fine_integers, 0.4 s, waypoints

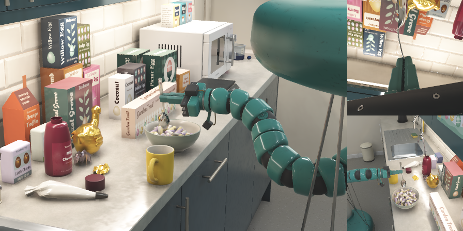R 695 183 204, 72 70 -6, -65 64 -42, 2. Camera -813 869 642, 86 -41 -29, -43 -90 2
69466,18306,20376,-9230,13468,2607,153

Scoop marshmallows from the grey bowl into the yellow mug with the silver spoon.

69455,18376,20321,-8892,13532,2831,40
